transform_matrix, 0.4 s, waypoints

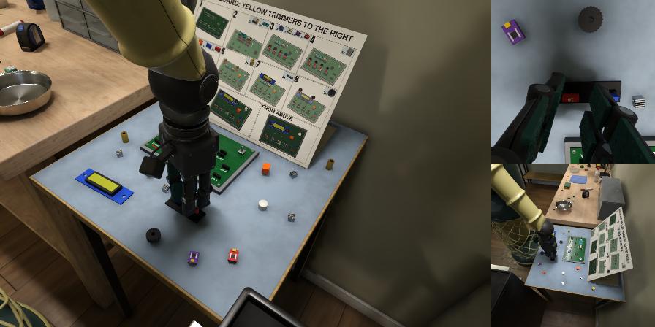R 651 -270 60, -1 -1 -100, 0 100 -1, 27. Base. Camera 474 -585 494, 50 52 -70, 77 -63 9
matrix: -1.000 0.004 -0.008 0.651 0.004 1.000 -0.006 -0.270 0.008 -0.006 -1.000 0.060; gripper: 0.027
base: 0.000 0.000 0.000

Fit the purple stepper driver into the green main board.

matrix: -0.766 -0.643 -0.001 0.610 -0.643 0.766 -0.010 -0.342 0.008 -0.007 -1.000 0.057
